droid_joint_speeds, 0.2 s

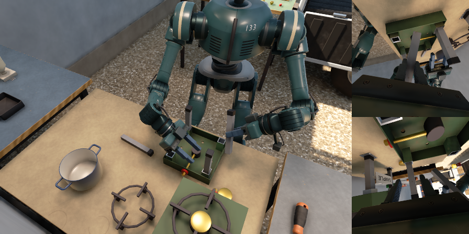R joints 38 12 -14 85 -114 86 130, 560 -63 130, 21 79 -58, -97 25 -1, 48. L joints 42 20 -24 96 -98 99 101, 464 54 165, -10 -74 -67, 82 -45 36, 19. Torso joints 354. Base. Camera 990 -11 803, -65 -17 -74, -24 97 -2

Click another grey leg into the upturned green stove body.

[0.00, 0.00, 0.00, 0.00, 0.00, 0.00, 0.00, 0.56, -0.16, -0.07, 0.09, 0.02, 0.21, -0.02, 0.56, 1.00, 0.000, 0.000, 0.000, 0.00]
